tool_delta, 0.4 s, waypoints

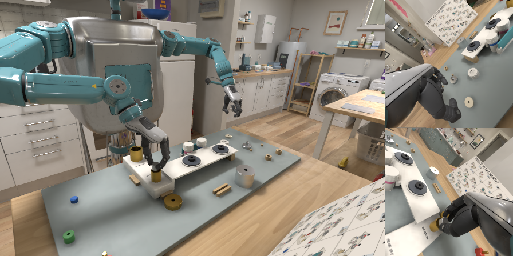R -89 328 514, 3 100 -3, 91 -4 -42, 14, tips 16 31 125, 24 61 125, 6 60 125. L 192 314 907, 1 100 -1, -50 1 86, 26, tips 16 -19 106, 16 -75 108, 6 -44 74. Base. Camera 436, 2 39 92, 100 -5 0

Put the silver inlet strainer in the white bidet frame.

R500500507500500500486t499510497i499496499m500493497 L500500500500500500501t500500500i500500500m500500499 B500500500
